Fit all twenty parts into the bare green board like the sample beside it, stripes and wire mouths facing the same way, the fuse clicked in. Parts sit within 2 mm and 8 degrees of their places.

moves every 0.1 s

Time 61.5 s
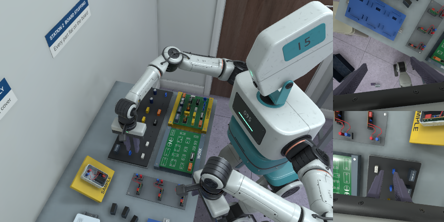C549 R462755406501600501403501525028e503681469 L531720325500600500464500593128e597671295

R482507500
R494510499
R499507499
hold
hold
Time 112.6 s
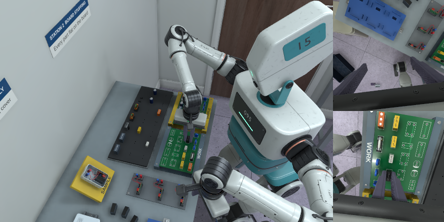C549 R524761424500600500403500524014e509672495 L531720325500600500464500593128e597671295

hold
hold
hold
hold
R500497500
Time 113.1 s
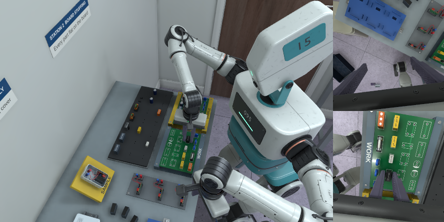C549 R524761424500600500403500524021e509672495 L531720325500600500464500593128e597671295

R500490500
R499482501
R496476503
R488477509
R476487519
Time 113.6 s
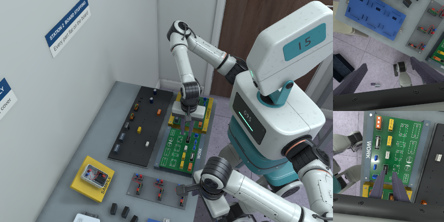C549 R520750427500600500403500524021e511670499 L531720325500600500464500593128e597671295

R467496527501500500513
R461500533e510513531
R458501535e512513530
R457500535e511514526
R457500535e510513522
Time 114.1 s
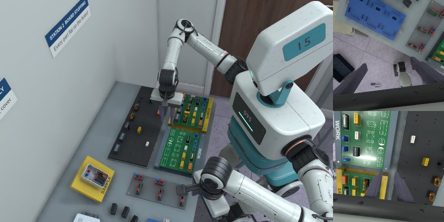C549 R498750445500600500403501524034e517677516 L531720325500600500464500593128e597671295

R457501535e508511517
R457500535e506509512
R457500535e504509509
R457500535e502506505
R457500534
